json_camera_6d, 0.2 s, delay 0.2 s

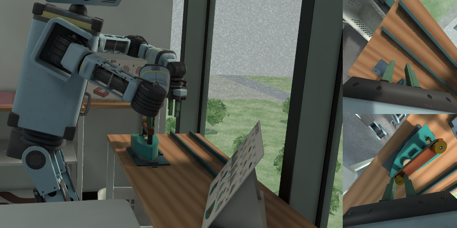R -82 43 1844, -6 98 21, 28 -19 94, 22. L 9 -1 2155, -6 97 22, 70 20 -69, 28. Base. Camera 1394, 6 -97 -21
{"right": {"position": [-0.082, 0.043, 1.844], "rotation": [-0.958, -0.114, 0.262, 0.280, -0.189, 0.941], "gripper": 0.022}, "left": {"position": [0.009, -0.001, 2.155], "rotation": [0.716, -0.106, 0.690, 0.696, 0.198, -0.691], "gripper": 0.028}, "base": [0.000, 0.000, 0.000]}

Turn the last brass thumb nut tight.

{"right": {"position": [-0.082, 0.044, 1.843], "rotation": [-0.557, -0.208, 0.804, 0.828, -0.070, 0.556], "gripper": 0.032}, "left": {"position": [0.010, -0.001, 2.155], "rotation": [0.715, -0.106, 0.690, 0.696, 0.198, -0.690], "gripper": 0.028}, "base": [0.000, 0.000, 0.000]}
